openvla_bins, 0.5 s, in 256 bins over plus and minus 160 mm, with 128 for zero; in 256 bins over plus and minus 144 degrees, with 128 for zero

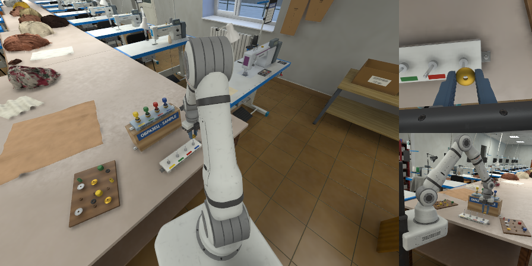R -37 12 855, 0 69 72, 71 -51 48, 27. Base. Camera 730, 0 -69 -73

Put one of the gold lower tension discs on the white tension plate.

126 132 131 128 128 128 36 128 128 128
